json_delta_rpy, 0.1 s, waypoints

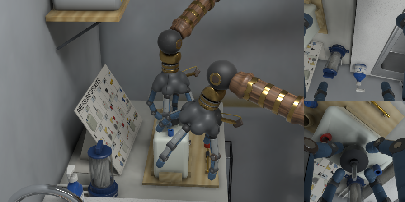R 586 300 218, -1 -1 -100, -28 96 0, 68, tips 0 -43 179, 43 0 178, 0 44 179, -44 0 179. L 403 543 268, 36 5 -93, -91 23 -35, 195, tips 0 110 179, 110 0 179, 0 -110 179, -110 0 179. Base. Camera -191 1672 1084, 47 -76 -45, -86 -52 -3

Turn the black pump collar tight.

{"right": {"position": {"x": -0.1, "y": 0.2, "z": -0.3}, "rotation": {"roll": 0.0, "pitch": 0.2, "yaw": 43.5}, "thumb": {"thumb_x": 0.0, "thumb_y": 0.4, "thumb_z": -0.1}, "index": {"index_x": 0.1, "index_y": 0.0, "index_z": -0.1}, "middle": {"middle_x": 0.0, "middle_y": 0.8, "middle_z": 0.3}, "ring": {"ring_x": 0.3, "ring_y": -0.1, "ring_z": -0.1}}, "left": {"position": {"x": -0.2, "y": -0.1, "z": 0.6}, "rotation": {"roll": -0.1, "pitch": 0.0, "yaw": 0.6}, "index": {"index_x": 0.1, "index_y": 0.0, "index_z": 0.0}, "ring": {"ring_x": -0.1, "ring_y": 0.0, "ring_z": 0.0}}, "base": {"forward": -0.2, "left": 0.2, "turn_left": 0.0}}
